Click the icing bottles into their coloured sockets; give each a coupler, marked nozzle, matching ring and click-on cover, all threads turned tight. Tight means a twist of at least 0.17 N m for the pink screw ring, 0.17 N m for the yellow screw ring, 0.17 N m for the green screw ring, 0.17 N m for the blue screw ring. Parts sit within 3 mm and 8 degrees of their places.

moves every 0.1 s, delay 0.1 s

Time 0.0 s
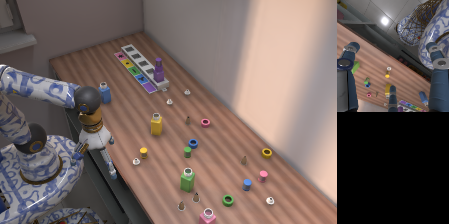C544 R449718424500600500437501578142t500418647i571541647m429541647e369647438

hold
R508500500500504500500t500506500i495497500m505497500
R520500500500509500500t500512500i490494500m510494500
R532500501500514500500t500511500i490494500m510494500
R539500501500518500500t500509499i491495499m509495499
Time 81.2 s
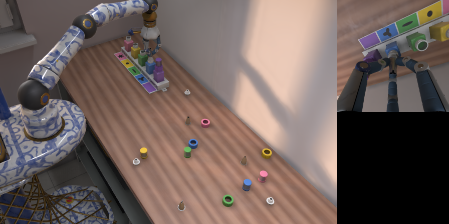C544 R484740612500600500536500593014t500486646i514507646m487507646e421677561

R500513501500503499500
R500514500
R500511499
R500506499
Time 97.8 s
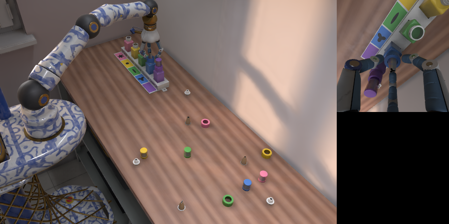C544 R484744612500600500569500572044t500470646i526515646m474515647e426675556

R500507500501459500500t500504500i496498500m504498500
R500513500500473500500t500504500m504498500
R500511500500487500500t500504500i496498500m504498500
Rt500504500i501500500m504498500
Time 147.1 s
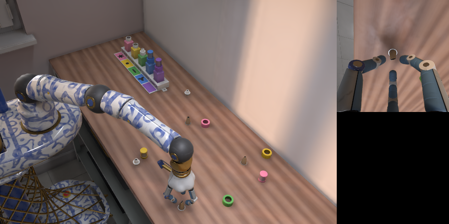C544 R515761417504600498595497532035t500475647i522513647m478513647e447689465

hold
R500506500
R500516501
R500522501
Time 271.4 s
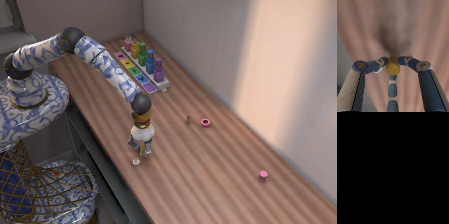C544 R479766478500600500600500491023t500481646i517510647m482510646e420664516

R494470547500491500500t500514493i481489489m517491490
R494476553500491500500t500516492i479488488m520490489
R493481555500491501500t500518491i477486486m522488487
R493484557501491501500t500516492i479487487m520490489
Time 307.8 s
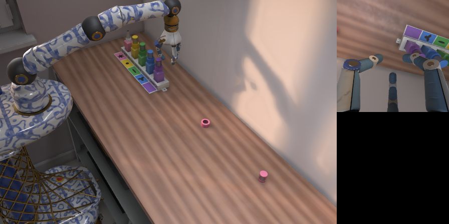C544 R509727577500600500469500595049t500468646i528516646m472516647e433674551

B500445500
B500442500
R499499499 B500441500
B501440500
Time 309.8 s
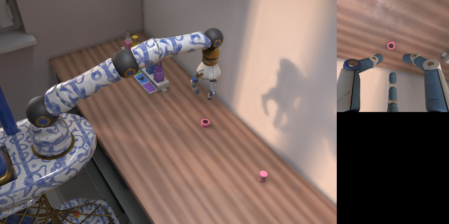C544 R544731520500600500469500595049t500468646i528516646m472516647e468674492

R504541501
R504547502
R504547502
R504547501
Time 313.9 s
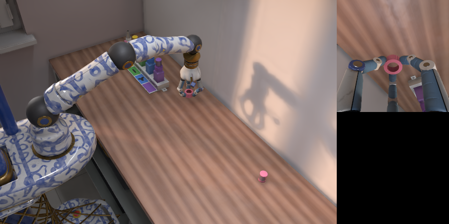C544 R527748548500600500408500539032t500476646i521512646m479512646e463670501

R481482524500480500500
R481483524501480500500
R481483524500481500500
R481482524500481500500
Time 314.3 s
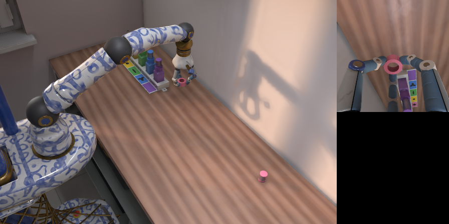C544 R520742558500600500401500514032t500477646i521512646m479512646e460668504

R481482524500481500500
R480482524501481501500
R481483524501481501500
R481483525500480500500
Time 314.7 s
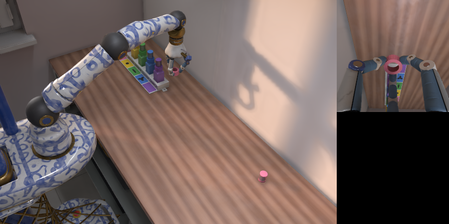C544 R512734568500600500401500487032t500477646i521512646m479512646e457667509

R481483525500480500500
R480484525500480500500
R480485524500481500500
R482487523501481500500
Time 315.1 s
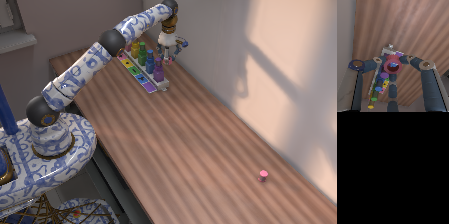C544 R505727579500600500409500459032t500477646i521512646m479512646e454669516

R484490520501481500500
R488496515500483500500
R492499511500486500500
R496501506500492500500
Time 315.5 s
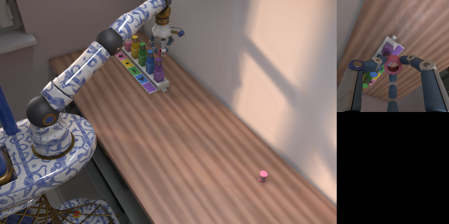C544 R498723588500600500425500434032t500477646i521512646m479512646e450673524

hold
hold
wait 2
B500503500
B500509500
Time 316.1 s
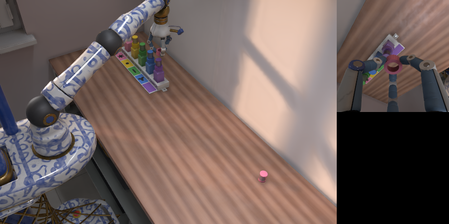C544 R497724589500600500428500431032t500477646i521512646m479512646e450673524

B500517500
B500524500
B500529500
B500535500
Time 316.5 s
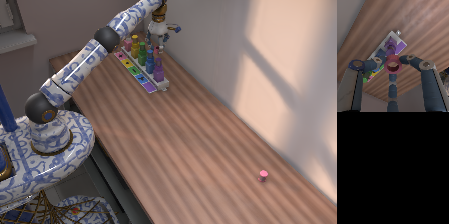C544 R493723595500600500428500431032t500477646i521512646m479512646e445673532

B499540500
B499545500
B499548501
B500551501
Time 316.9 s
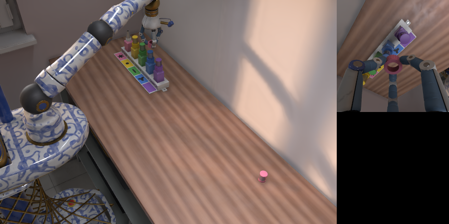C544 R484723610500600500428500431032t500477646i521512646m479512646e435673548

B500553500
B500554500
B499553500
R500499499 B499553500
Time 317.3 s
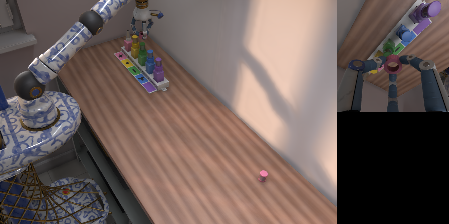C544 R474724627500600500428500431032t500477646i521512646m479512646e427673562

B500551500
B500549501
B500545501
B499540500
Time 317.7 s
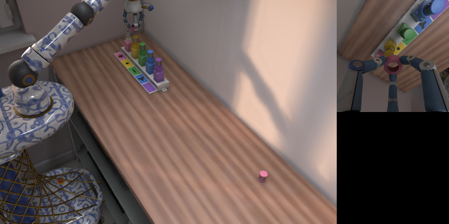C544 R462723646500600500428500431032t500477646i521512646m479512646e415673580

B500536500
Ri473484483 B500530500
B500524500
B499517500
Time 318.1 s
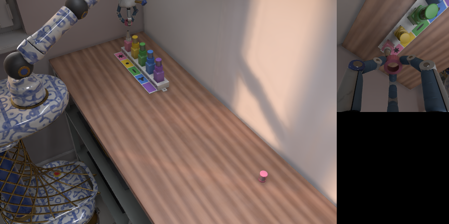C544 R454723659500600500428500431032t500477646i521512646m479512646e407673594

B500510500
hold
hold
hold
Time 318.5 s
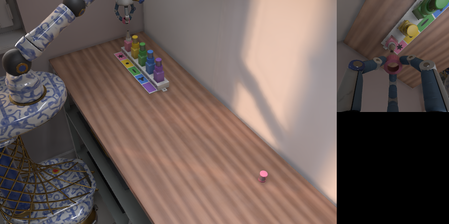C544 R452723663500600500428500431032t500477646i521512646m479512646e405673598

hold
hold
hold
R501509501
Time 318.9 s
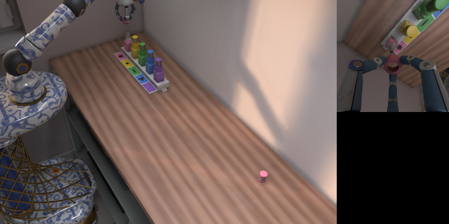C544 R452723663500600500428500431032t500477646i521512646m479512646e405673598

R502518502
R502524502
R501524501
R501516500
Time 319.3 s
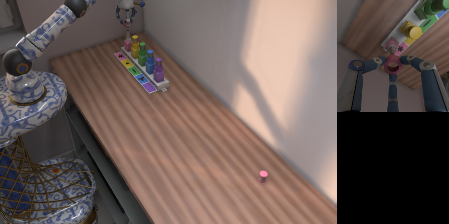C544 R452730663500600500428500431032t500477646i521512646m479512646e406674597

hold
hold
hold
hold
R501511500501499500500
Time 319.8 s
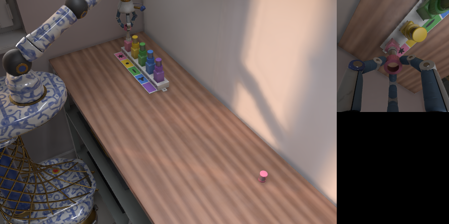C544 R453734663500600500428500431032t500477646i521512646m479512646e407675597

R501523500
R501525500500498500500
R500521500500498500500
R500516500500498500500
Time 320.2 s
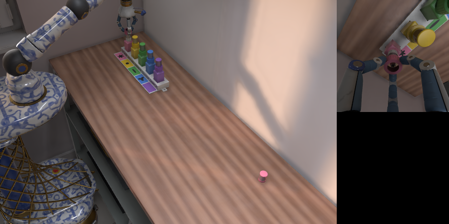C544 R453741663500600500429500429032t500477646i521512646m479512646e408676596

R500514499500498500500
R500512500500498500500
R500511500
R500507500
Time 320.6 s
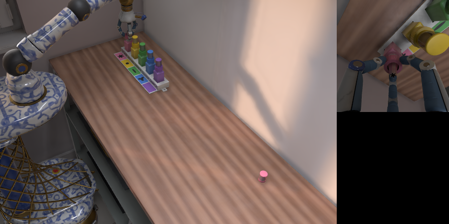C544 R453748663500600500432500427032t500477646i521512646m479512646e409678596

hold
hold
R500501500500511500500
R500501500500525500500
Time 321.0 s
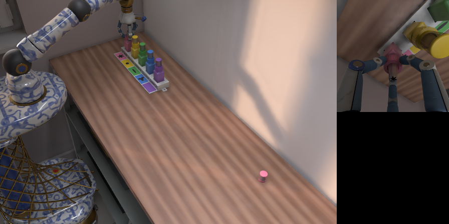C544 R453749664500600500431500428032t500477645i521512645m479512646e409677596

R500501499500539500500
R500501499499548500500
R500501499499553500500
R500501500499554500500
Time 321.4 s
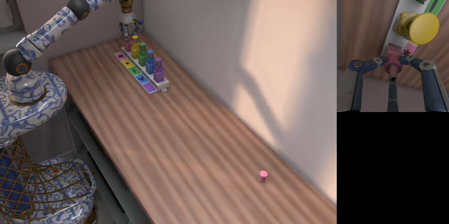C544 R453749663500600500405500469032t500477645i521512645m479512646e408676596

R500501499499555501500
R500501499499555501500
R500501500499555500500
R500501500499555500500
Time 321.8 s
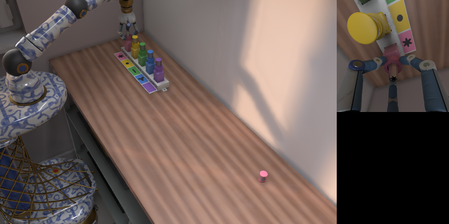C544 R453749663500600500410500544032t500477645i521512645m479512646e406675598

R500502500499554500500
R500502500499554500500
R500501500499555500500
R500502500499555500500
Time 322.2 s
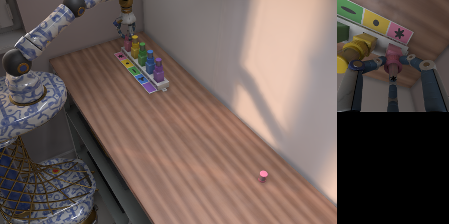C544 R453749663501600500467500594032t500477645i521512645m479512646e404675600

R500502500499554500500
R500501500499554501500
R500502500499555501500
R500502500499555500500
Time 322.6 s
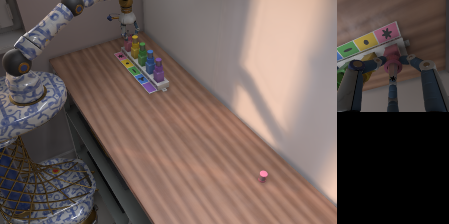C544 R453749663500600500543500590032t500477645i521512645m479512646e401675602

R500502500499555500500
R500502500499555500500
R501502500499555500500
R501502500499555500500
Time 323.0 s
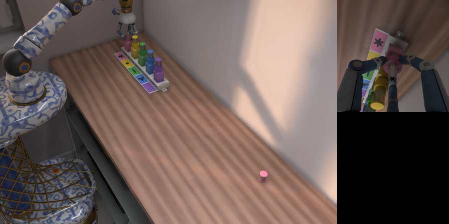C544 R453749663500600500594500534032t500477645i521512645m479512646e399675604

R501502500499554500500i472486484m527486485
R501502500500554500500
R501502500500554500500
R501502500499554501500
